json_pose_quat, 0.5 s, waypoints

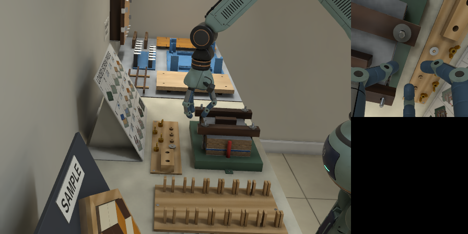R 519 -82 127, 2 0 -100, 100 -6 2, 38, tips 0 -27 147, 24 14 146, -24 13 146. Base. Camera 471 1237 671, 8 -92 -40, -99 -11 7
{"arm": {"position": [0.519, -0.082, 0.127], "rotation": [0.007, 0.730, 0.684, 0.008], "gripper": 0.038, "thumb": [0.000, -0.027, 0.147], "index": [0.024, 0.014, 0.146], "middle": [-0.024, 0.013, 0.146]}, "base": [0.000, 0.000, 0.000]}

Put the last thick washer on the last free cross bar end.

{"arm": {"position": [0.583, -0.056, 0.057], "rotation": [0.000, 0.753, 0.657, 0.002]}}
